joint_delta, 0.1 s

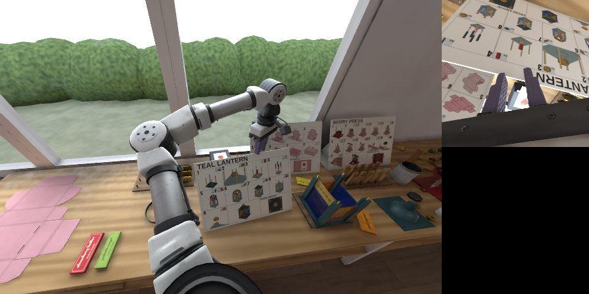R joints -25 104 77 99 73 100 67, 682 -219 300, 0 -1 -100, -59 81 0, 26. Torso joints 671. Base. Head -7 39. Camera 255 -10 674, 77 -9 -63, -12 -99 0

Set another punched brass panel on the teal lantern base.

R445498503489506506497500 B500500500 E499500
